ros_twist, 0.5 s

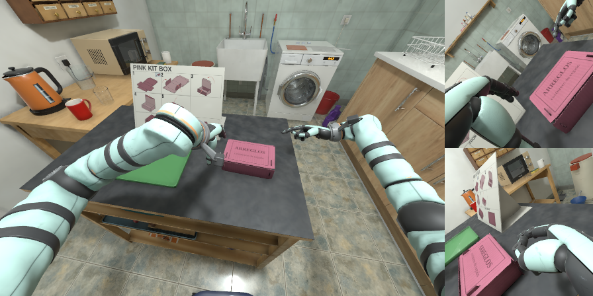R 615 -235 101, -47 81 -34, 88 44 -16, 0, tips 27 65 79, 24 92 102, 4 33 54. L 519 36 157, 18 -6 -98, -92 34 -19, 81, tips 12 10 103, 18 -90 104, 4 -90 105. Base. Head 2 31. Camera 210 2 471, 70 4 -71, 4 -100 -1

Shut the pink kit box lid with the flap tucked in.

right_twist: {linear: {x: -0.001, y: -0.009, z: 0.010}, angular: {x: 0.00, y: 0.00, z: 0.00}}
right_gripper: {position: 0.000}
right_thumb: {thumb_x: 0.000, thumb_y: 0.000, thumb_z: 0.000}
right_index: {index_x: 0.000, index_y: 0.000, index_z: 0.000}
right_middle: {middle_x: 0.000, middle_y: 0.000, middle_z: 0.000}
left_twist: {linear: {x: -0.002, y: 0.038, z: 0.011}, angular: {x: 0.02, y: 0.07, z: -0.03}}
left_gripper: {position: 0.081}
left_thumb: {thumb_x: 0.000, thumb_y: 0.000, thumb_z: 0.000}
left_index: {index_x: 0.000, index_y: 0.000, index_z: 0.000}
left_middle: {middle_x: 0.000, middle_y: 0.000, middle_z: 0.000}
cmd_vel: {linear: {x: 0.000, y: 0.000}, angular: {z: 0.000}}
head: {pan: 0.00, tilt: 0.00}
